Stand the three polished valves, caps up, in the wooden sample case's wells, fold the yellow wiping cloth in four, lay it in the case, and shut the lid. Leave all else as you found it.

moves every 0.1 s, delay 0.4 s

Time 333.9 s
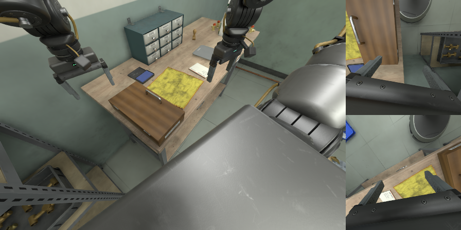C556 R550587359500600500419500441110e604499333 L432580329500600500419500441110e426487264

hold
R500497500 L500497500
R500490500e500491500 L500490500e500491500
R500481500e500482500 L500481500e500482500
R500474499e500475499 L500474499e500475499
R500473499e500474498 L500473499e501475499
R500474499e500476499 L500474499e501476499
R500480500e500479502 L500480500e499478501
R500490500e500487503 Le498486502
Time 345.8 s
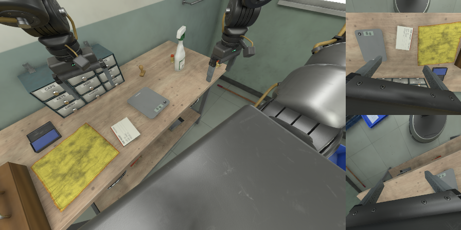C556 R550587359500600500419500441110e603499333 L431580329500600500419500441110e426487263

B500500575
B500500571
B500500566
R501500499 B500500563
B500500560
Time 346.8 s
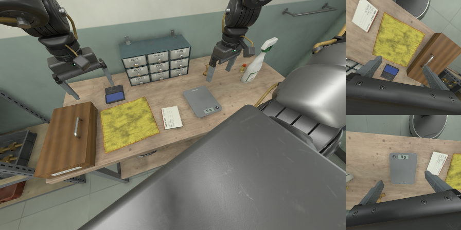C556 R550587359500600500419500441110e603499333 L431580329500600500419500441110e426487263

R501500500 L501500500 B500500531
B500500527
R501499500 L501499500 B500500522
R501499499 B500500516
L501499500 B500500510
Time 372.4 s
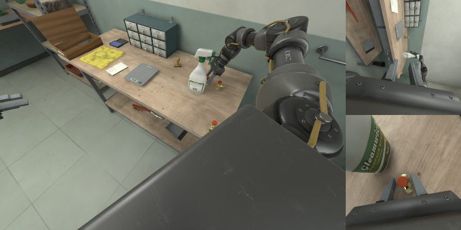C556 R557641416458590496491500600042e593551359 L353593330574527561533406502029e361559240

R500500500500500500472
hold
hold
hold
hold
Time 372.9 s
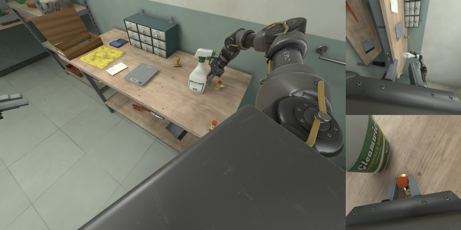C556 R557641416457590496491500600025e593551359 L353593330574527561533406502029e361559240

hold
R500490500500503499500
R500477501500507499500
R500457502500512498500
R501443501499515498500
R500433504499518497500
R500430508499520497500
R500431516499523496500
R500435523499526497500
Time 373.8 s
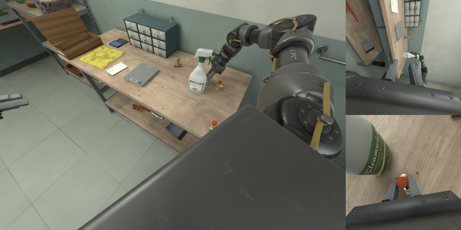C556 R557631417459591500501500600025e599545356 L353593330574527561533406502029e361559240

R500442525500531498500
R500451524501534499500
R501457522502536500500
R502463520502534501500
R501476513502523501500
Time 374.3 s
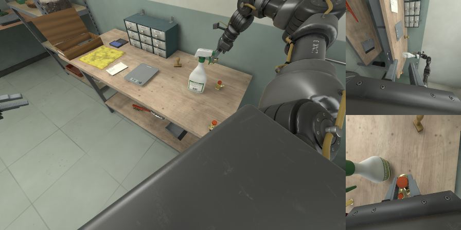C556 R557599423466593513538501592025e597533355 L353593330574527561533406502029e361559240

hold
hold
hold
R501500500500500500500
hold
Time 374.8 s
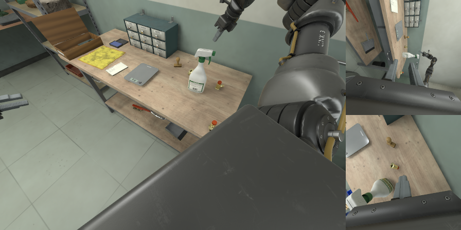C556 R558582432476592530577499563000e595527355 L353593330574527561533406502029e362559240

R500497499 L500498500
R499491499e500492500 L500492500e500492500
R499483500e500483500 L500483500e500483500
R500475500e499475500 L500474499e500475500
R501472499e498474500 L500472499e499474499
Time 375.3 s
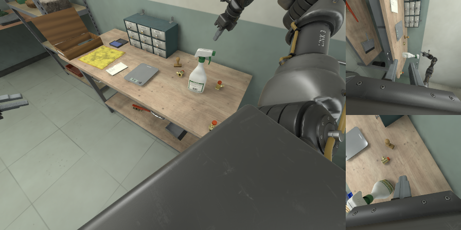C556 R558582432477592531578499563000e594527355 L353593330574527561533406502029e361559240

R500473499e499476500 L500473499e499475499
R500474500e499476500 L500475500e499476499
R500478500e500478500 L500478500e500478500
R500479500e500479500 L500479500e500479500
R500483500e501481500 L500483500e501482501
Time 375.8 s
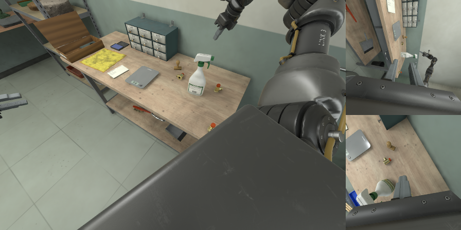C556 R558581432476592530578499563000e594525355 L353592330574527562533406502029e361556240

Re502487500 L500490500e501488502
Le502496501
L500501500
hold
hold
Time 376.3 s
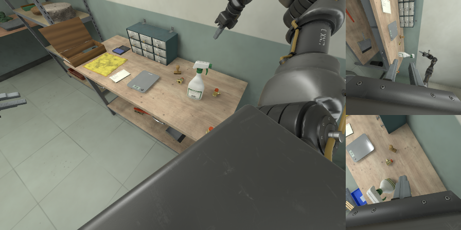C556 R558581432477592531578499563000e594526355 L353592330574527561533406502029e361558240

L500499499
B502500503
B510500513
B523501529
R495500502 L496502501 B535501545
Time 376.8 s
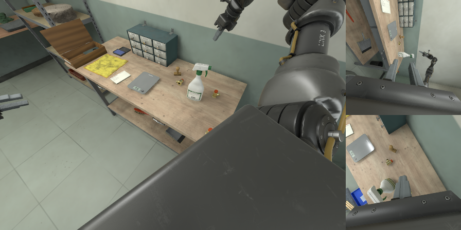C556 R558582432477592530578499563000e595527355 L353593330574527561533406502029e361559240

R490501505 L492505502 B545502557
B552503565
R495500501 B557504572
B557504573
L500499497 B554503569
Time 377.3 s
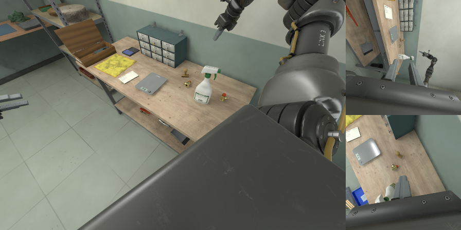C556 R557582432476592531578499563000e588527360 L352592330574527562534406502029e358559239

B548503561
B539502550
R503499498 L502498499 B527501536
L504497499 B515501519
R507498496 B507500503
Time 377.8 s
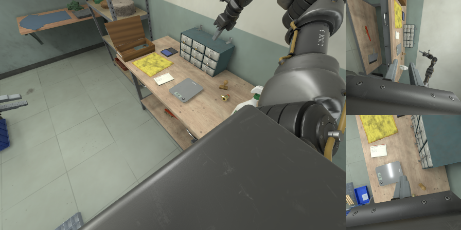C556 R557582432477592530578499563000e590527358 L353594329574527561533406502029e360559238

R508498496 L507496498 B507500489
B514500475
R501501502 L501501503 B524500462
R498503505 L497504506 B532499449
L497504507 B538498437
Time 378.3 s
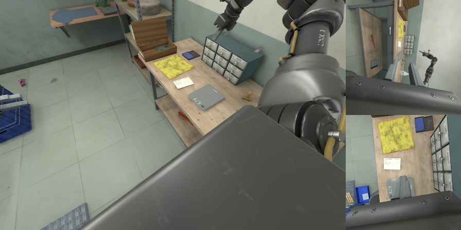C556 R558582432477592530578499563000e595527355 L353594330574527561533406502029e362559241

R502502502 L501501504 B543497427
L505497502 B546497422
B548496419
B550496418
B551496417
